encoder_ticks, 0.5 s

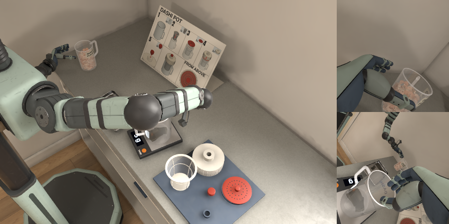R joints 150 59 0 96 17 -66 -133, 399 -346 235, -1 21 -98, -5 98 21, 25, tips 13 20 104, 17 58 105, 4 59 105, -10 59 102. L joints -12 48 133 120 -72 24 -75, 437 305 132, 93 -30 -18, -31 -95 0, 81, tips 12 11 103, 18 -89 104, 3 -90 106, -11 -90 102. Torso joints 778. Base. Camera -142 -815 1130, 47 40 -78, 65 -76 0
3760,2721,2049,3136,2238,1292,539,25,13,20,104,17,58,105,4,59,105,-10,59,102,1912,2599,3557,3416,1230,2325,1192,81,12,11,103,18,-89,104,3,-90,106,-11,-90,102,778,0,0,2048

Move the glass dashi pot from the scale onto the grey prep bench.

3710,2687,2047,3163,2227,1386,529,26,13,20,104,18,58,105,4,59,105,-11,59,102,1913,2599,3557,3416,1230,2326,1192,81,13,11,104,18,-88,105,3,-90,106,-11,-90,102,778,0,0,2048
